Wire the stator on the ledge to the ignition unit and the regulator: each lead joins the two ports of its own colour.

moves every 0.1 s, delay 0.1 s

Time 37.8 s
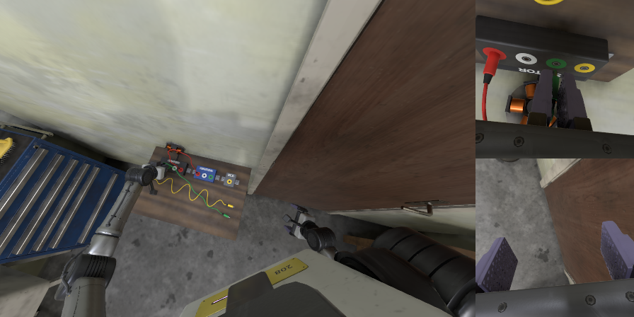C570 R559696250474587541531467589094e582622157 L404698311512586549403500524010e393633210

L500507500
L501506499
L501506499
L501508498
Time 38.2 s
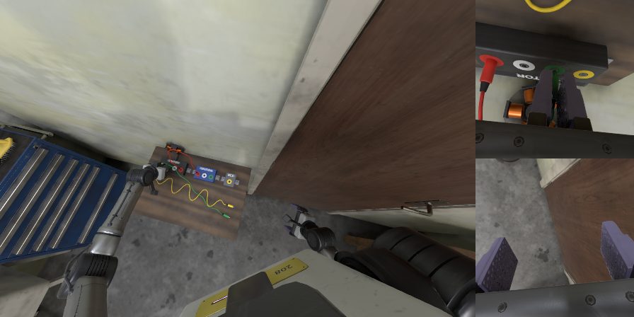C570 R559696250474587541531467589094e582622157 L403701311512586549403500524010e394634211

L501509497499500500500
L501511497
L502513496
L502513495
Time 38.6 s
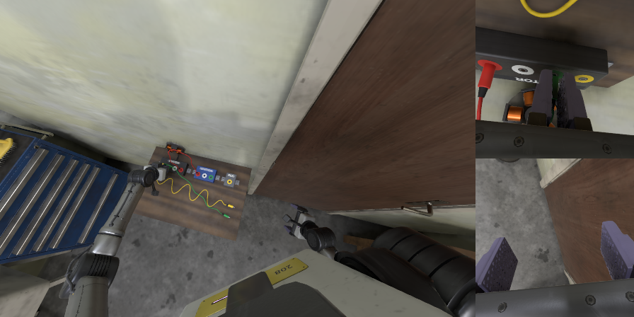C570 R559696250474587541531467589094e582622157 L403703310512586550403500524010e395635211

hold
hold
hold
L501507496
L501503498
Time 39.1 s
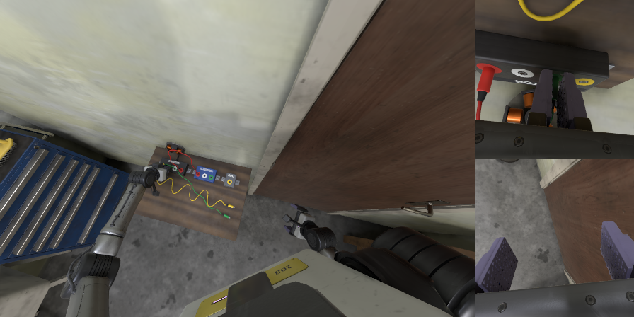C570 R559696250474587541531467589094e582622157 L404703310512586550403500524010e395635210

L500500499
L500499500
L500498501
hold
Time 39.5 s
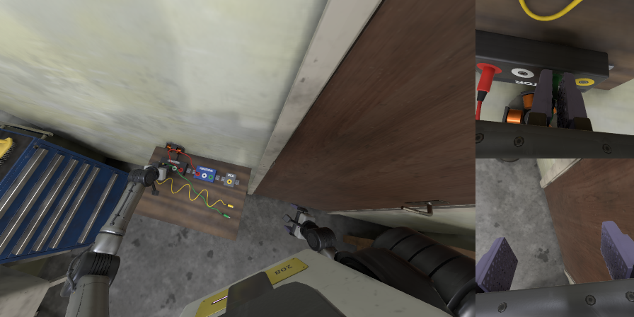C570 R559696250474587541531467589094e582622157 L404703311512587548403500524010e395634212

hold
hold
L500498500501500500516
hold
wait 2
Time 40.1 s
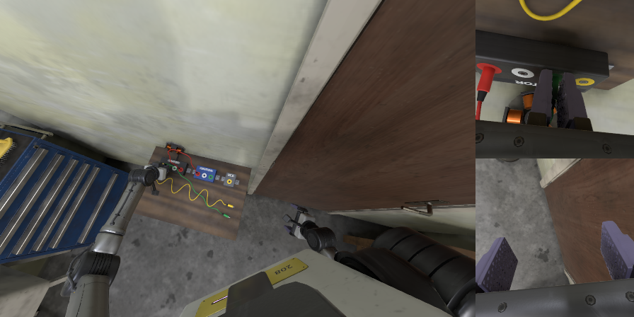C570 R559696250474587541531467589094e582622157 L404702311512586549403500524019e395634211

hold
hold
L500499499
L499495496
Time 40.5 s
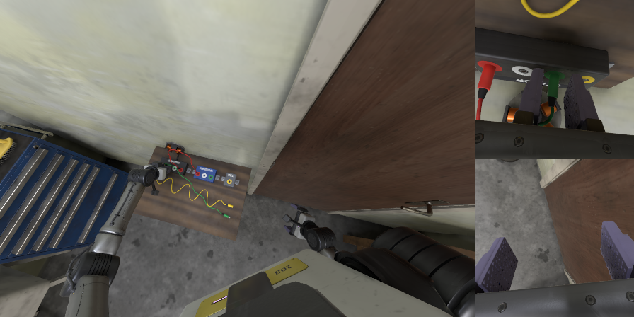C570 R559696250474587541531467589094e582622157 L404702311512586549403500524026e394634211

L497489489498499499500
L495482481496497498500
L495476474494495497500
L498475468490492495500
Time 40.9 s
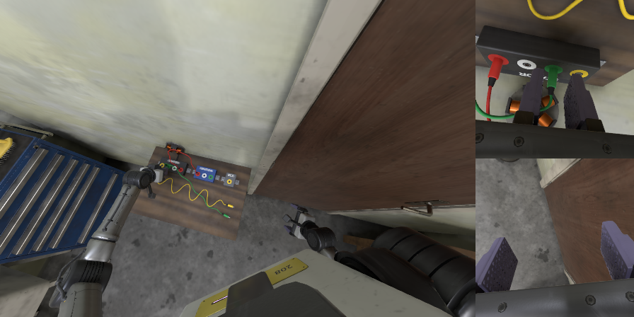C570 R559696250474587541531467589094e582622157 L402695303512589545402503520026e389631204

L507481467487489494500
L519488471486488493500
L531496475485488493500
L537500478485488493500
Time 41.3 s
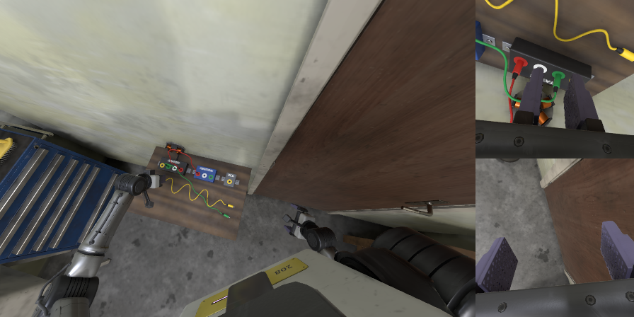C570 R559696250474587541531467589094e582622157 L409689291514595529401514502026e386630199

L541502479485488492500
L541502479485488492500
L541501479485488493500
L540501479485488493500
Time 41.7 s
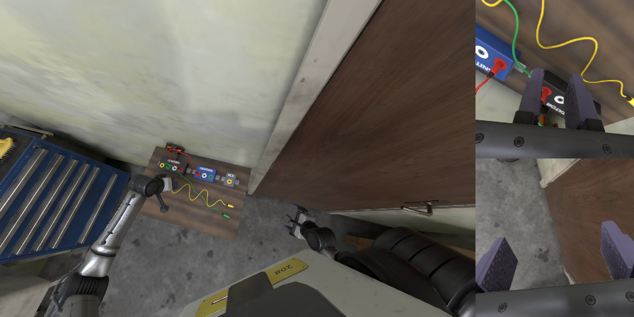C570 R559696250474588541531467589094e582622157 L423690283520597514404522483026e390633199

L541501479485488493500
L541501479485488493500
L541500479485488493500e515512502
L541501479485488493500
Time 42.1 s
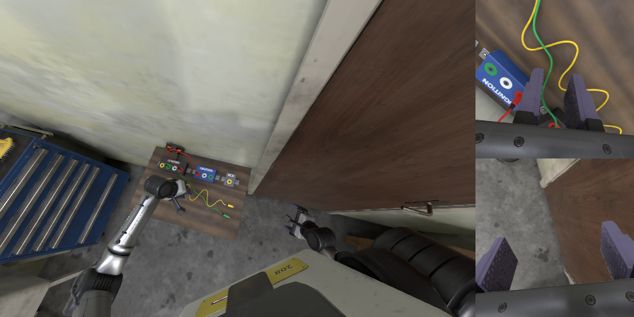C570 R559696250474587541531467589094e582622157 L443690273530595495412525459026e398640200

L540500479485488493500
L541500479485488492500
L541500480485488492500
L541500480485488493500
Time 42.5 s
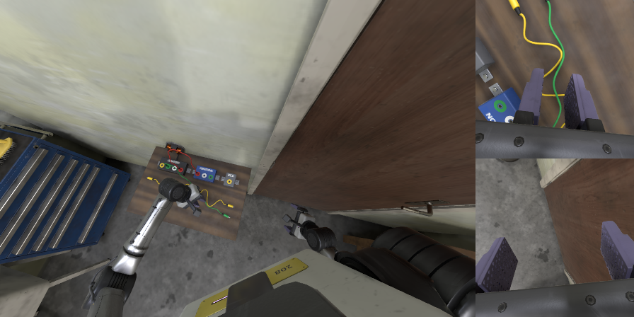C570 R559696250474588541531467589094e582622157 L457690265540590483422523441026e404644199

L541499480485488493500
L541500480486488493500
L538501482486488493500
L535503483485488493500
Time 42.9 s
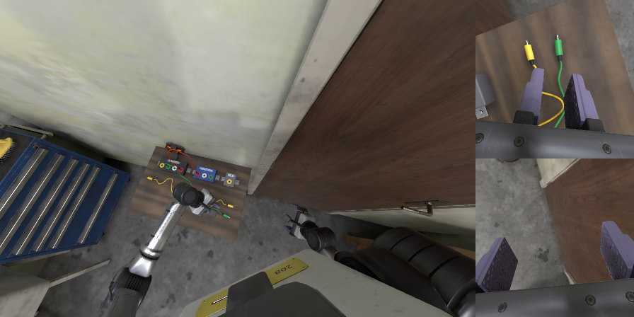C570 R559696250474588541531467589094e582622157 L476690256554579472438515423026e416651195

L526508487485488493500
L515514493486488493500
L506515498488490494500
L502512499491492496500
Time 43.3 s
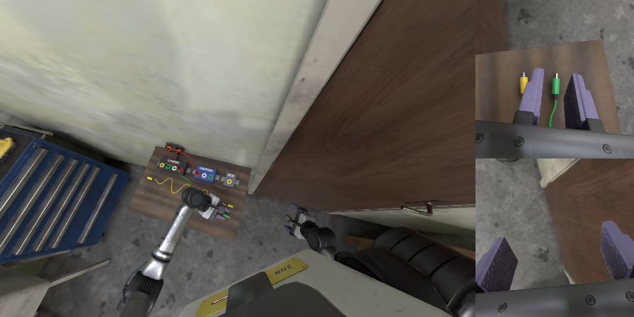C570 R559696250474587541531467589094e582622157 L484695252566567466453503412026e423654192

L501507500495495498500
L500503500
hold
hold
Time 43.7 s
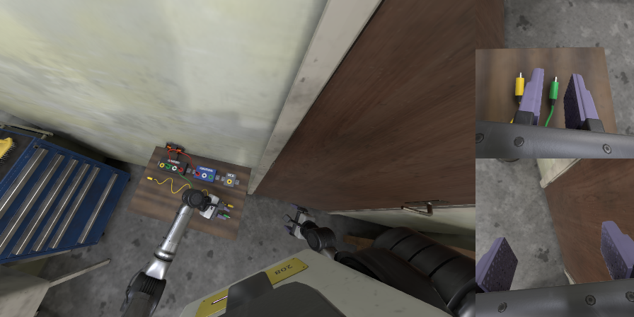C570 R559696250474587541531467589094e582622157 L484696252569564467457500410026e424655192

hold
L500505498499501496500
L500512497497501492500
L500519496495500490500
L499524495494500489500
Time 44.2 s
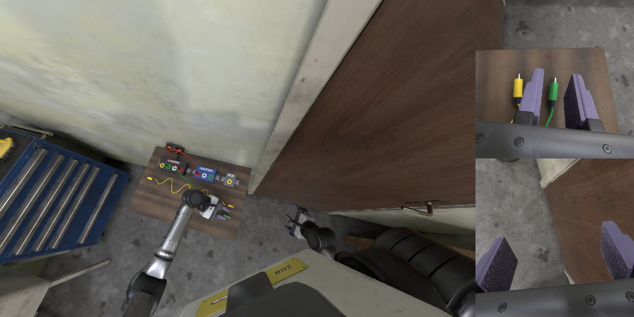C570 R559696250474587541531467589094e582622157 L484700251573558464456500410026e426655192

L499524496
L499520498499500497500
L500513500
L500508500
